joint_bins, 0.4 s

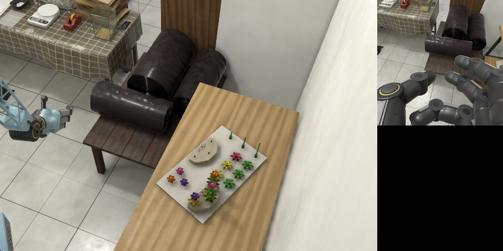R joints 27 35 -6 135 -2 -42 95, 622 -356 1169, 66 -42 -61, -54 -84 0, 15, tips 0 -20 176, 30 32 178, 0 18 178, -30 -25 119. Torso joints 759. Base. Camera -543 -410 2470, 56 -26 -79, -37 -93 4

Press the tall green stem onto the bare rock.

128 128 128 128 128 128 128 26 128 128 128 128 128 128 128 128 128 128 128 128 128 233 120 97
